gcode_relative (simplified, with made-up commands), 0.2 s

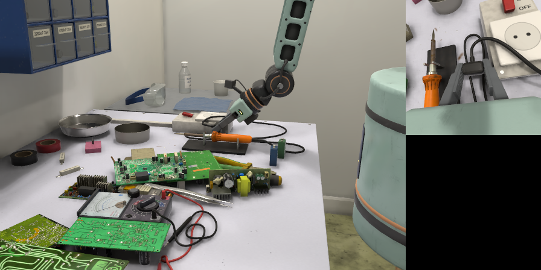R 633 -174 27, 69 31 -65, 40 -92 0, 33. Camera -27 751 388, 57 -76 -31, -80 -60 0

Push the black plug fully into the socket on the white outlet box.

G91 G1 X0.4 Y0.1 Z20.2 A0.0 B0.0 C0.0 S1.0
